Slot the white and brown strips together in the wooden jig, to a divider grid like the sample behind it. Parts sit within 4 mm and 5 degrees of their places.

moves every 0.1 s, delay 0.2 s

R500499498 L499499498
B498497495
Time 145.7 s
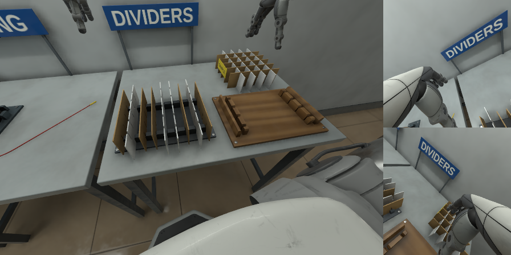C551 R558540379500600500460500591104t509490633i525612635m507613635r489613631e634519303 L428525368500600500540500409104t509510633i525388635m506387635r489387631e386502280 E476550

B492490482
B483480466
L506497498 B475471451
B470465441
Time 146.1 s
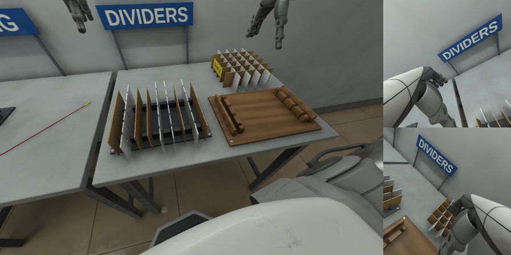C551 R559539379501600500460501592104t509490633i525612635m507613635r489613631e633519304 L428526368501600500540499409104t509510633i525388635m506387635r489387631e385502278 E476550

B467463435
B467463435
B470466440
B475471449
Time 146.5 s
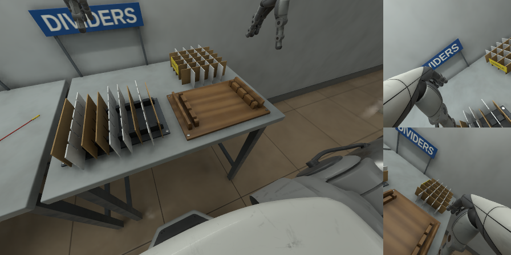C551 R558540379500600500460500591104t509490633i525612635m507613635r489613631e628520306 L428525368500600500540500408104t509510633i525388635m507387635r489387631e381502277 E476550

B482479462
B490488479
hold
hold
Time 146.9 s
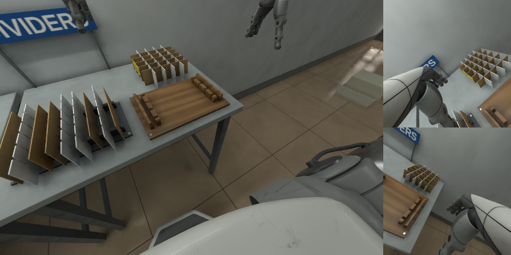C551 R557540379499600500460500591104t509490633i525612635m507613635r489613631e630519304 L427525368499600500540500409104t509510633i525388635m507387635r489387631e383502279 E476550

hold
hold
hold
hold
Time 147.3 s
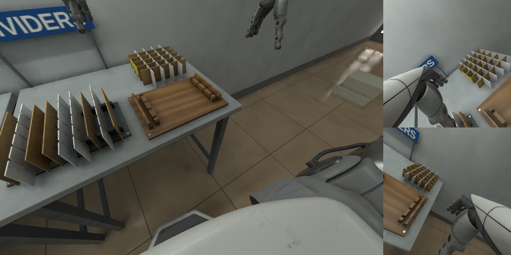C551 R558540379500600500460500592104t509490633i525612635m507613635r489613631e634518302 L428526368500600500540500409104t509510633i525388635m506387635r489387631e386502280 E476550

hold
hold
E508496
E532483
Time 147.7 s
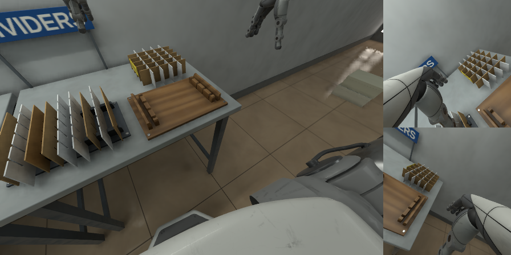C551 R558540379500600500460500591104t509490633i525612635m507613635r489613631e634519303 L428525368500600500540500409104t509510633i525388635m506387635r489387631e386502280 E476550

E564467
L500499498 E592453
E603447
E594451
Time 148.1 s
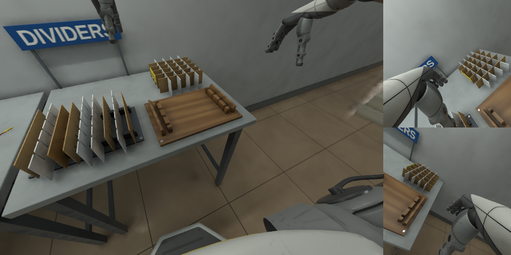C546 R581541367500600500475500597104t509490633i525612635m507613635r489613631e643521279 L451527377500600500525500403104t509510633i525388635m506387635r489387631e395504297 E486545

L499499499 E566466
hold
hold
hold
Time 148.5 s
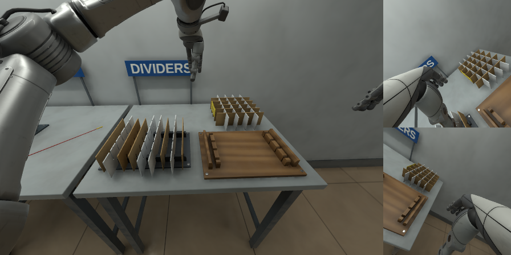C535 R626545326500600500512500599104t509490633i525612635m507613635r489613631e651525222 L508531383500600500488500401104t509510633i525388635m506387635r489387631e427508329 E507534

hold
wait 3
Li499500500m500503500
Li497500500m499521497r499514501
Li494500500m499551481r499542493
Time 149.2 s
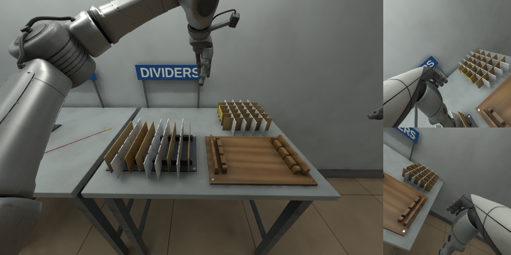C534 R628546322500600500515500599104t509490633i525612635m507613635r489613631e651525217 L513531382500600500485500401104t509510633i525388635m506387635r489387631e430508331 E509533

Li493500500m500559454r500565464
Lm501540451r501551445
Lm501515466r502525454
hold
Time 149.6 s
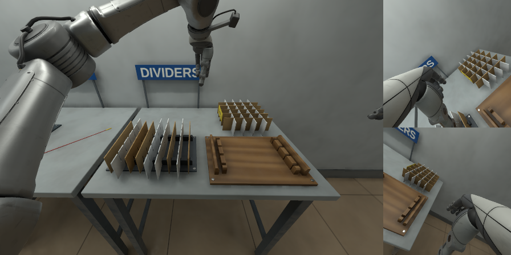C534 R628546322500600500515500599104t509490633i525612635m507613635r489613631e651525217 L513531382500600500485500401077t509510633i518388634m505447603r488445610e430508331 E509533

Lm500500496r501501493
Lr500500494
hold
L502501497499500497500
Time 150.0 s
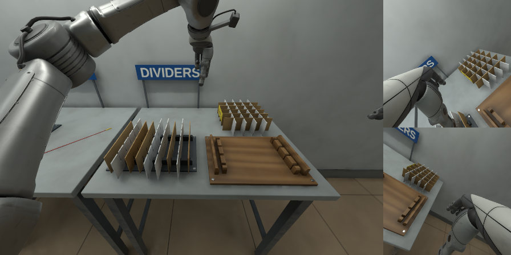C534 R628546322500600500515500599104t509490633i525612635m507613635r489613631e651525217 L513531382500600500485500401073t509510633i517389635m506453581r490457575e430508331 E509533

L507503494497501494500
L511505491494501490500e498507503
L516505488492501486500e498510504
L520505485489500483500e497513505
